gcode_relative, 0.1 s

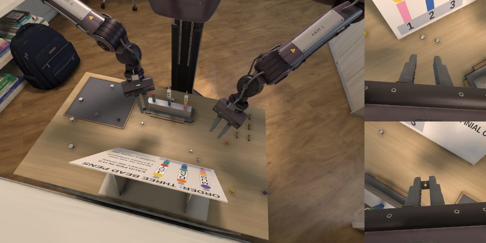R 446 -58 212, 41 28 -87, 58 -81 1, 13. L 475 234 208, 42 -27 -87, -53 -85 0, 28. Base. Camera 799 142 786, -50 -7 -86, -22 97 5

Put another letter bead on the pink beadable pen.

T1 G91 G1 X-13.8 Y17.4 Z8.5 A0.1 B0.0 C6.9 S0.0
T2 G91 G1 X12.7 Y20.9 Z-6.0 A0.2 B-0.2 C5.3 S28.4
